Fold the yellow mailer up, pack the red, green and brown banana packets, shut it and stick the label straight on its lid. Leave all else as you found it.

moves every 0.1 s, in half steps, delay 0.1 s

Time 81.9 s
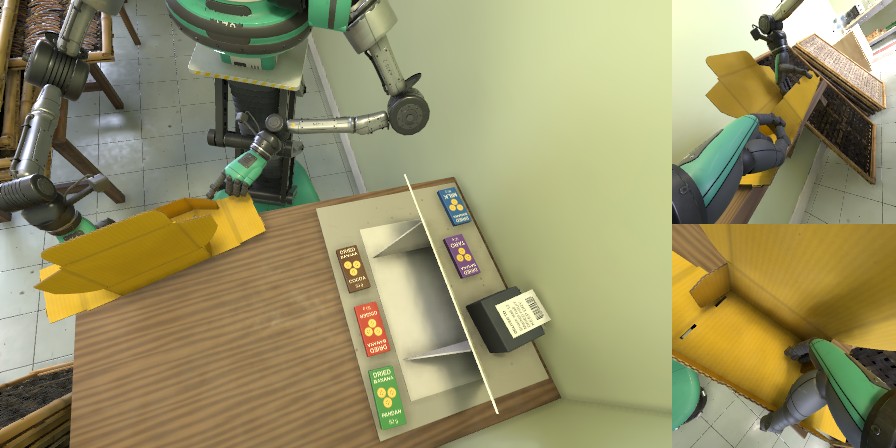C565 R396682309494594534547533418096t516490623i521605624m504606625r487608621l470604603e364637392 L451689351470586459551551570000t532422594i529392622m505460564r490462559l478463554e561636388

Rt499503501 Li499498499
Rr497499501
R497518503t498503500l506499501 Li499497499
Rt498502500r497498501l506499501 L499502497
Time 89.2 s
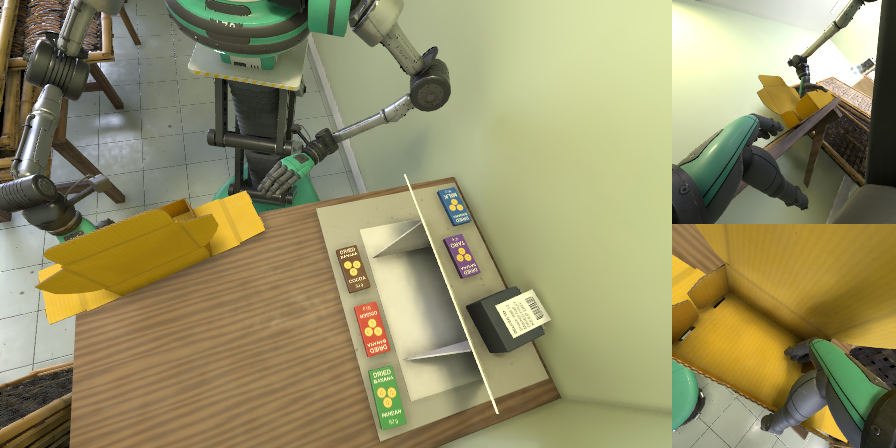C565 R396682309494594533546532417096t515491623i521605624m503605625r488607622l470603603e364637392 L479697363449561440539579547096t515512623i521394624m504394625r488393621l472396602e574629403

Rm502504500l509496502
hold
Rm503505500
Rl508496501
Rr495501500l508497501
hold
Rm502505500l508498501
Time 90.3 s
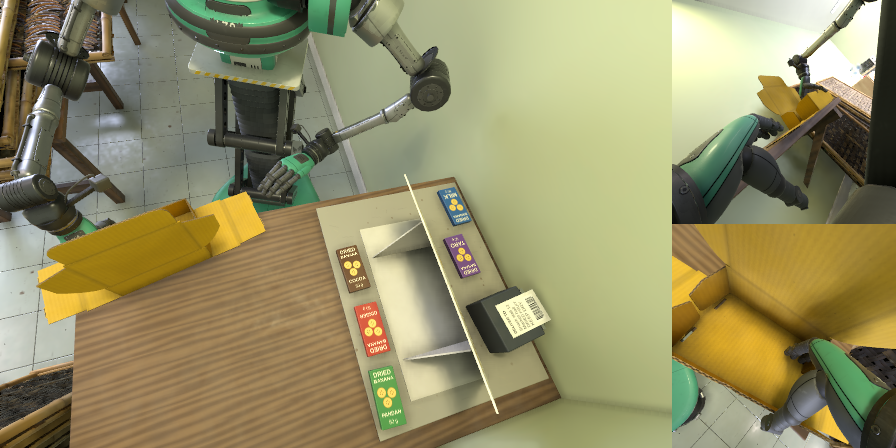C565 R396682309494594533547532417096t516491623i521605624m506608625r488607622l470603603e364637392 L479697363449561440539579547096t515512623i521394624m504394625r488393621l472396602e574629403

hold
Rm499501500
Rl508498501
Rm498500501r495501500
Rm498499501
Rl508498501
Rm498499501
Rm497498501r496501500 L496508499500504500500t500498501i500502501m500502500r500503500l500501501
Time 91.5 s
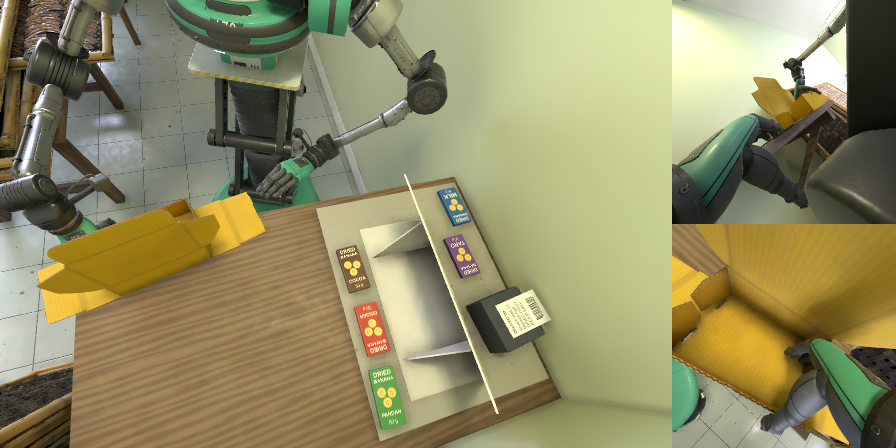C565 R396682309495594533547531418096t516491623i521605624m505609625r487608621l469603603e364637392 L477701363443560443542580543096t515510624i521397625m504396625r488397621l472397603e572631400

Rm497496501 L472526484497514501500t500497500i500502500r500503500l500502501
L463514477499508502500t500493501i500504501m500503500r500505500l500504502
L455502472t499502499i500502500m500501500r500502500l500502501
Rl509499500 L455490470t499498499i500504500m500505500r500505500l500504502
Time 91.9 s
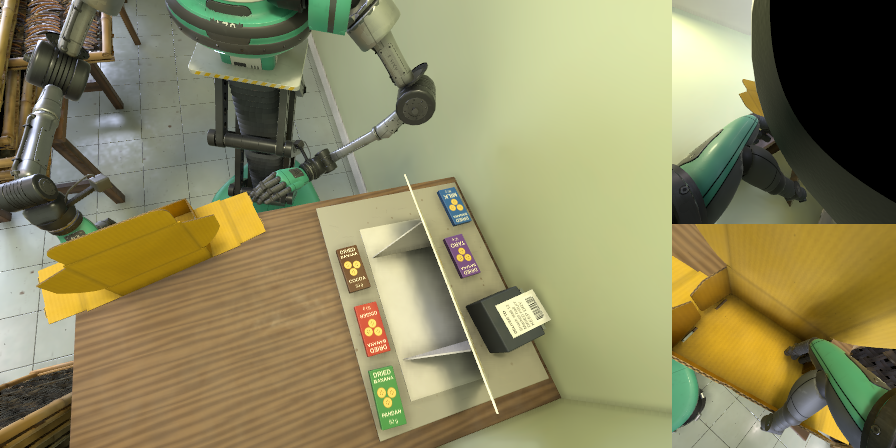C565 R396682309495594533547531418096t516491623i521605624m503607625r487607622l469603603e364637392 L471707360436557448544582536089t516503625i521401626m504398625r488401621l472401605e566636396

Rr497500500 L463476477501500498500m500505500
Rm499497502l508500500 L473462480t500497500i500503500m500509500r500506500l500504502
Rm500497502 L482448483t500496500i500503500m500505500
Rr498500500l508500500 L487442481500502500500t500495500i500503500m500505500r500505500l500504501
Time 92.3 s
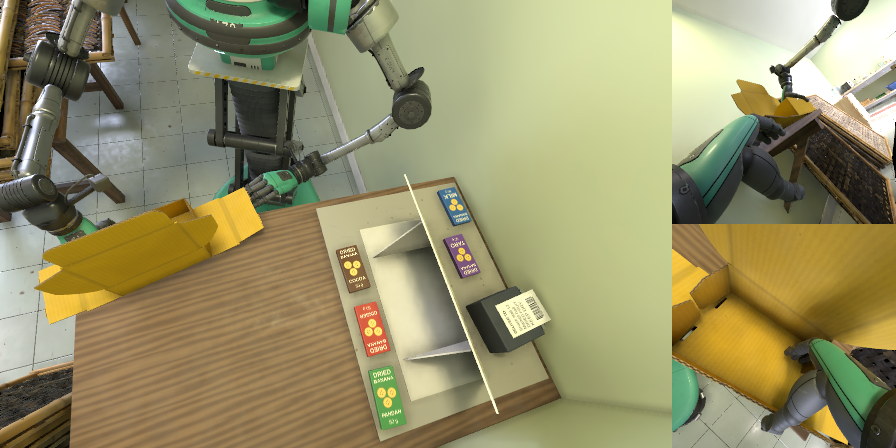C565 R396682309495594533547531418096t515491622i521605624m503607625r487607622l470603603e364637392 L463702355436557449544582536081t515501624i521405626m504404625r488406621l472406607e565636394

Rl508501499 L489438477i500503500m500504500l500502501
L488440475501502498500t500496500i500503500m500505500r500504500l500503501
Rt502502501r497498501l507500500 L484440471t500496500i500503500
Rl507500500 L481442468503504497500t500496500i500503500m500504500r500504500l500504501
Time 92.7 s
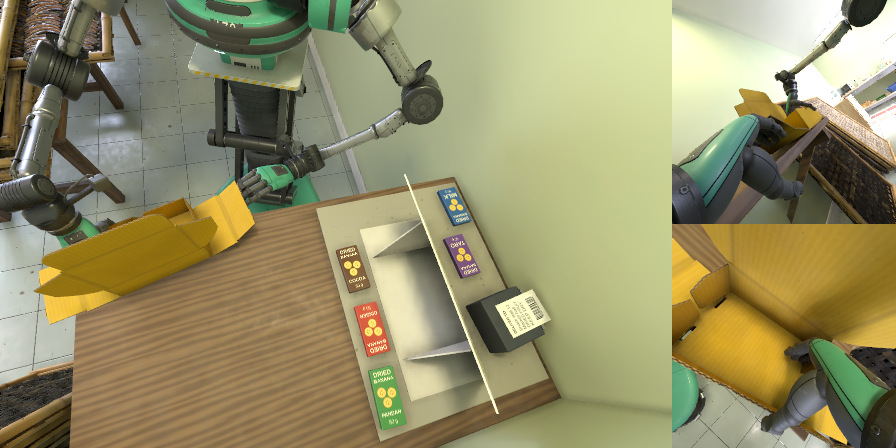C565 R396682309495594533547531418096t515490622i521605624m503606626r488609621l470604603e364637392 L461690351436558450545582536071t515496624i521409626m504412626r488411621l472409609e569631393

Rt502502501m500498500 L479444463504504495500t500496500i500503500
Rr497496502l506500500 L476448460504504495500t500496500i500503500m500502500r500504500l500503500
L474452457504504495500i500503500
Rl506500500 L471456456504504495500t500496500i500503500m500502500r500504500l500503500
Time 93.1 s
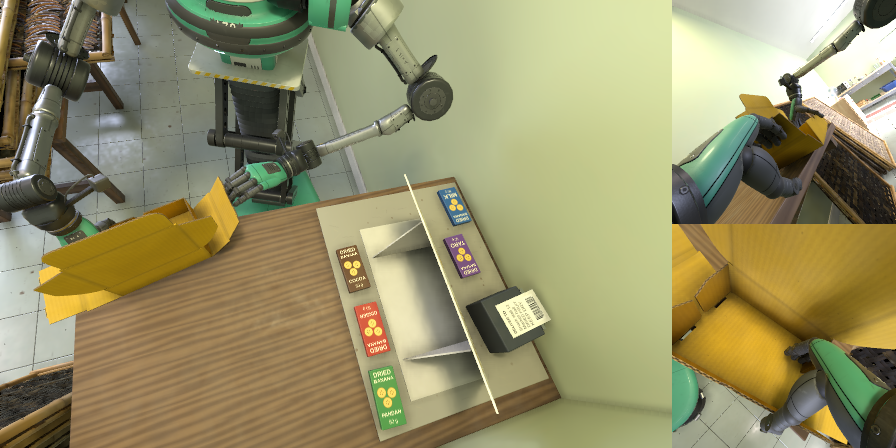C565 R396682309495594533547532418096t516489622i521605624m504607625r488607622l470603603e364637392 L457678345436561452548580536061t515491625i521413626m504417626r488415621l472413610e571626391

Rm500497501r496499500l506501499 L467462455504504495500i500504500
L463466454503502497500t500496500i500504500m499502500r500503500l500503500e481498468
Rr496500499 L462472451503502499500t500498500i500501500
Rt500502501m502497502 L457480452t501490499i500504499m500499500
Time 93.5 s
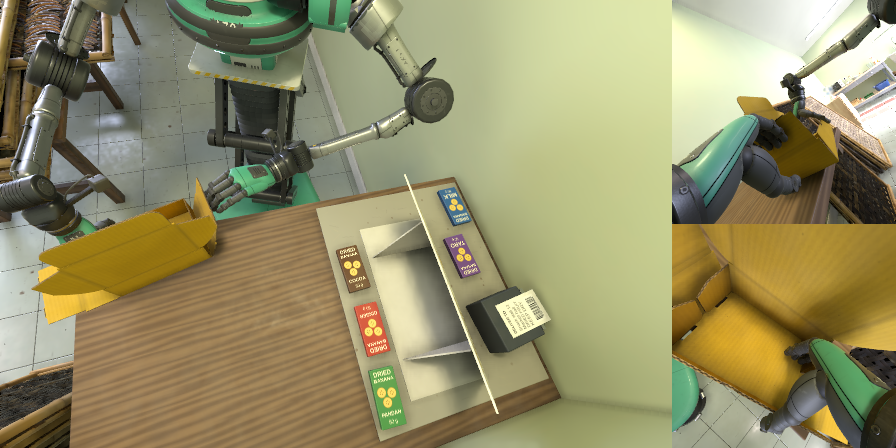C565 R396682309495594533547532417096t516490623i521605624m502607624r487606622l470603603e364637392 L451670336437564456552577537051t515488625i521419626m504424625r488419621l472417610e569625386

Rm503498502r498500500 L456490462501500496500t500499500i501500500m500493501
Rm504500503r499500500 L455496470504500495500m500490502
R504528514t503505501m504502503 L455500472504500493500i501495500m500487502r499500500
R506528515t504505501m504504503r499498501 L455504472506500489500i501494500m500485502
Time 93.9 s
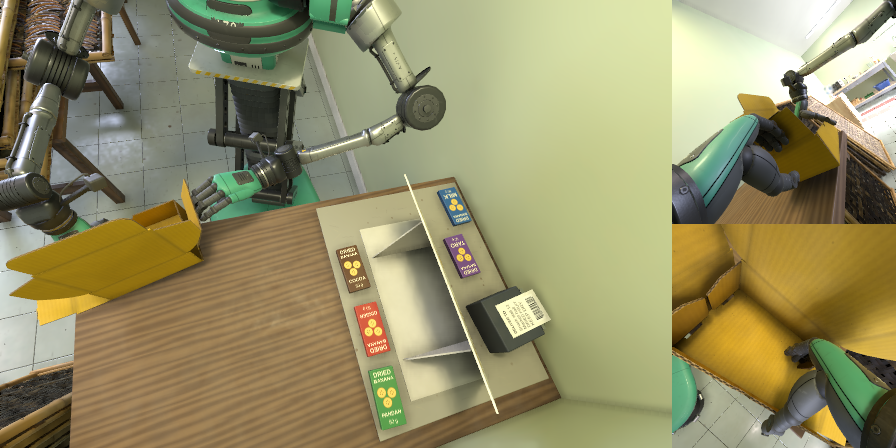C565 R395681308496595532546530416096t513487622i521605624m501602624r486608621l470604602e364636392 L444667329437565457552576538041t515484624i521425625m504430624r488420621l472418609e564627380

R508530513t505504501m505506502r500496502 L455508470510500482500m500484502
R508530513t504503501m505507502r500495502 L457514471517500476500i500493500m500483502
R501512503t502501501m504505500r499496501l507501499 L465524478520500471500i500496501m500496501
R501510503t499498501 L477530486520500471500m500503500e456438430
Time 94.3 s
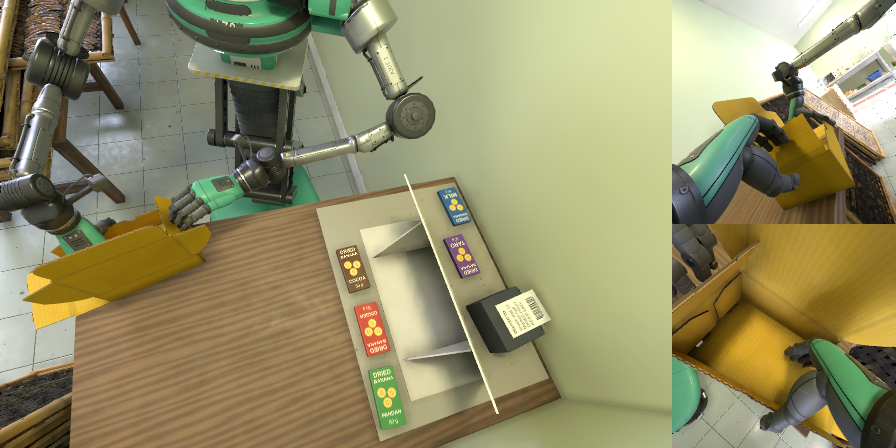C565 R396682310495594534546532417096t517491623i521605624m505604627r489606622l468603603e364637392 L435668325444573461560568542052t515485625i522421625m504415626r487420621l472418609e556625371

R503514503t498498500m502505499 L486536491520500473500m500506500e457440439
Rt497497499r497501500l508501499 L492532493516500478500i499500500m500505499
R503516503t498498499m501506499 L498520495i499501500m500505500
Rm501506499 L501508496i500502499m500506499
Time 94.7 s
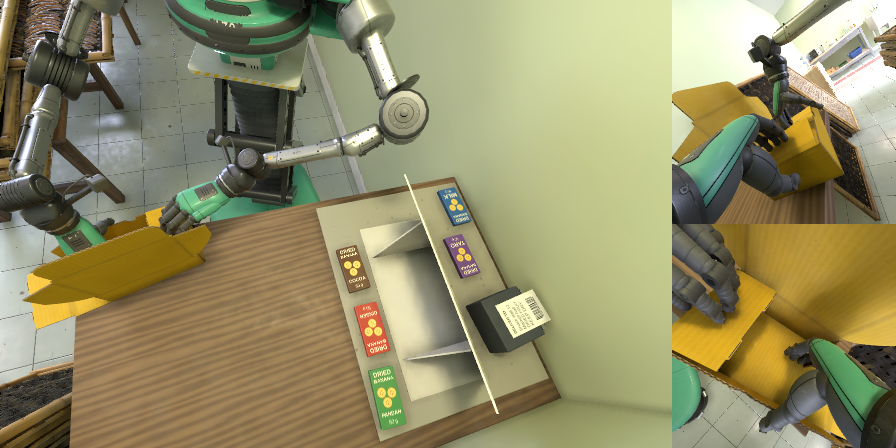C565 R395682310495594534546533417096t516488623i521605624m505605626r489605622l469603603e364637392 L432674323458586471571551549053t515486624i521418626m504416626r487420621l472418609e548614359

Rr496501500 Li500502500
Rt499501500m501507498r496501500l508502498 Lm500505499
R501516503t499502500m501507498r496501500l509502498 L499504497503500499500
Rt499502500r496501500 L492508491504502495500
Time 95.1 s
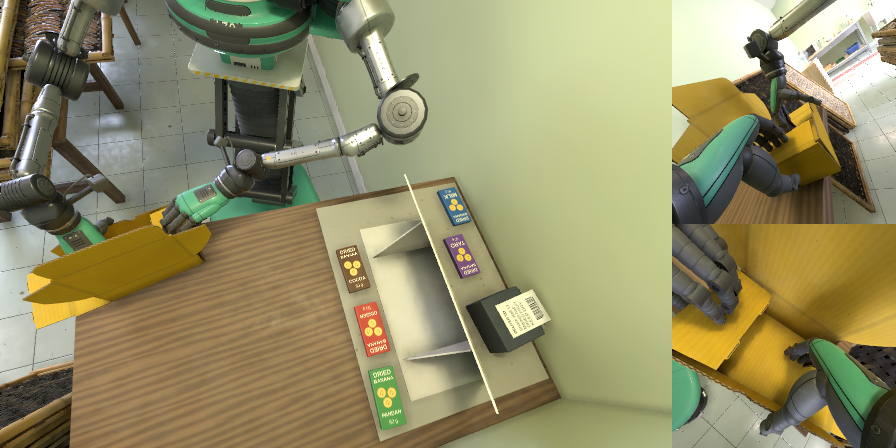C565 R396682310495594534546533417096t515487622i521605624m505605626r488606622l469603603e364637392 L432675323459587472571549550050t515486624i521420626m504420625r487420621l472418609e548613359

R502516501t500503501m500507499 L487512483508504490500t500499500i500502500m500501500r500501500l500501500
R502516501t500503501m500507499 L484516480512504485500t500496499i500503499r500506500l500506500
Rt500504501 L486518480512506483500t500492499i500504499m500501500
Rm500508500r496501499 L492518487514506477500
